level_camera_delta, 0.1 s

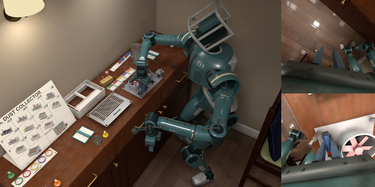R -34 1329 1409, 0 100 0, -79 0 61, 17. L 15 1252 894, 0 100 0, 23 0 97, 29. Base. Camera 1359, -2 70 72, 100 4 0

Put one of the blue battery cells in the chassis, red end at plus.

R500506500500500500483 L500500500 B500500500
